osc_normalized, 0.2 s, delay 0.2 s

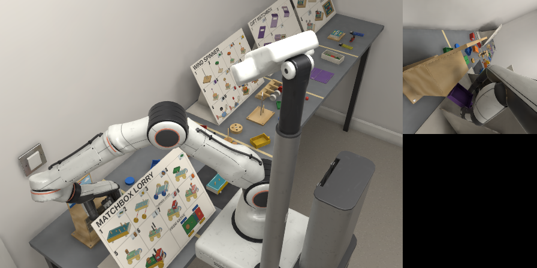R 460 246 123, -50 -4 -87, 15 -99 -4, 27, tips 21 33 176, 21 99 178, 9 64 90, -14 60 80, -31 59 73. Base. Camera -308 801 1279, 44 -61 -66, -82 -57 -2

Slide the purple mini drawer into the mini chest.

[0.005, 0.079, -0.007, -0.022, -0.034, -0.031, 0.82, 0.000, 0.000, 0.000, 0.000, 0.000, 0.000, 0.000, 0.000, 0.000, 0.000, 0.000, 0.000, 0.000, 0.000, 0.000, 0.000, 0.000, 0.000]
